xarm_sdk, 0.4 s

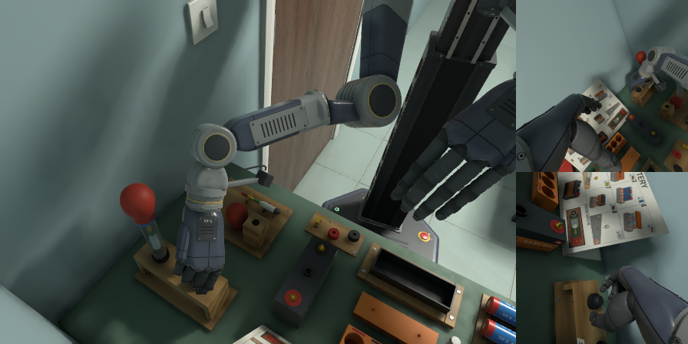R 654 -383 926, 20 -28 -94, 83 56 1, 26, tips 15 18 124, 15 75 126, 7 43 74, -10 40 66, -22 39 59. L 523 -88 1182, 3 -16 -99, -85 52 -11, 96, tips 15 12 123, 21 -106 124, 4 -106 125, -13 -107 122, -28 -104 102. Base. Camera 871 -189 1524, -61 -23 -76, -37 93 1
right.set_servo_cartesian([653.8, -383.2, 925.8, 179.4, 20.3, 123.9])
right.set_gripper_position(231)
right.move_thumb(15.2, 17.8, 124.5)
right.move_index(15.0, 74.7, 125.8)
right.move_middle(6.6, 43.1, 74.2)
right.move_ring(-9.8, 39.9, 65.7)
right.move_little(-21.6, 39.0, 59.4)
left.set_servo_cartesian([523.1, -87.8, 1181.9, -173.6, -6.6, -122.4])
left.set_gripper_position(850)
left.move_thumb(15.0, 12.0, 123.1)
left.move_index(21.1, -105.6, 124.2)
left.move_middle(4.0, -106.2, 125.3)
left.move_ring(-12.6, -106.9, 121.5)
left.move_little(-28.1, -104.4, 102.2)
base.move(0.0, 0.0, 0.0)

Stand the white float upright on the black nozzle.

right.set_servo_cartesian([611.5, -370.9, 954.3, 175.3, 14.4, 117.3])
right.set_gripper_position(205)
right.move_thumb(15.2, 19.9, 124.5)
right.move_index(15.0, 73.0, 125.8)
right.move_middle(6.6, 44.1, 74.2)
right.move_ring(-9.8, 39.9, 65.9)
right.move_little(-21.2, 39.1, 59.2)
left.set_servo_cartesian([522.8, -87.2, 1182.1, -173.7, -6.6, -122.4])
base.move(0.1, 0.1, 0.0)
